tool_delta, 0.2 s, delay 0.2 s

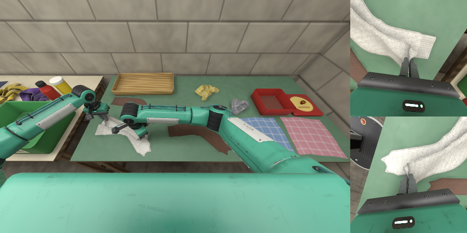R -184 596 294, 0 100 1, -65 0 76, 4. L -428 596 404, 0 100 -1, -99 0 -10, 4. Base. Head 0 54. Camera 662, 0 81 58, 100 0 0

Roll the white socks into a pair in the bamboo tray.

R520491529500500500501 L518511529500500500496 B500500500
